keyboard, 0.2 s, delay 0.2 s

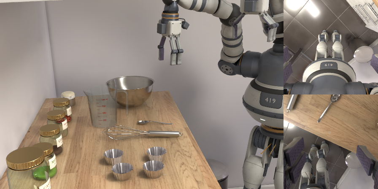R 91 285 1292, -6 100 -1, -52 -2 86, 84. L 380 208 1208, 0 100 0, -77 0 64, 120. Camera 534, -1 31 95, 100 4 0

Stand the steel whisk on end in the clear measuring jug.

R> a3 f29 s36 e6 j2 x14
